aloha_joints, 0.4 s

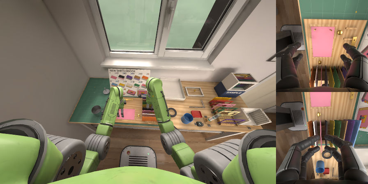R joints -19 -13 53 77 107 163 126, 448 -73 222, 0 0 -100, 100 -1 0, 12, tips 18 -14 146, 18 14 147, -18 14 146, -18 -14 147. L joints -6 -31 75 52 140 118 -34, 443 158 137, 0 0 -100, 100 -2 0, 114, tips 18 65 146, 18 -65 146, -18 -65 146, -18 65 146. Torso joints 827. Base. Head 2 55. Camera 105 4 883, 58 2 -82, 4 -100 0
[-0.108, -0.543, 1.311, 0.906, 2.452, 2.057, -0.601, 0.90, 0.018, 0.065, 0.146, 0.018, -0.065, 0.146, -0.018, -0.065, 0.146, -0.018, 0.065, 0.146, -0.324, -0.222, 0.929, 1.348, 1.871, 2.837, 2.206, 0.10, 0.018, -0.014, 0.146, 0.018, 0.014, 0.147, -0.018, 0.014, 0.146, -0.018, -0.014, 0.147, 0.827, 0.000, 0.000, 0.000, 0.042, 0.954]

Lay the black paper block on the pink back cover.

[-0.107, -0.530, 1.282, 0.925, 2.451, 2.059, -0.603, 0.90, 0.018, 0.066, 0.147, 0.018, -0.065, 0.146, -0.018, -0.065, 0.146, -0.018, 0.065, 0.146, -0.136, -0.196, 0.799, 1.356, 2.107, 2.567, 2.253, 0.09, 0.018, -0.014, 0.146, 0.018, 0.014, 0.147, -0.018, 0.014, 0.147, -0.018, -0.014, 0.147, 0.830, 0.000, 0.000, 0.000, 0.042, 0.954]
